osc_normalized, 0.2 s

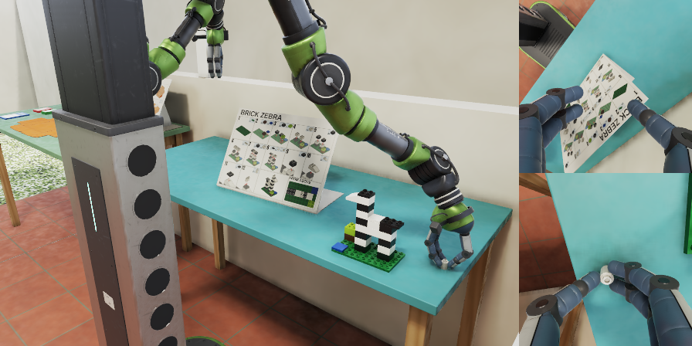R 410 -546 23, 0 0 -100, 6 100 0, 8, tips 0 -14 145, 12 11 147, -12 11 147. L 433 268 411, 0 0 -100, 79 61 0, 50, tips 0 34 145, 12 -33 146, -12 -33 146. Base. Camera -518 -814 581, 68 64 -35, 68 -73 -2

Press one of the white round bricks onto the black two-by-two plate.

[-0.003, 0.008, 0.002, 0.000, 0.000, 0.000, 1.00, 0.000, 0.003, -0.003, 0.000, 0.005, -0.003, 0.000, 0.004, -0.003, 0.000, 0.000, 0.000, 0.000, 0.000, 0.000, 0.21, 0.000, 0.000, 0.000, 0.000, 0.000, 0.000, 0.000, 0.000, 0.000, 0.000, 0.000, 0.000]
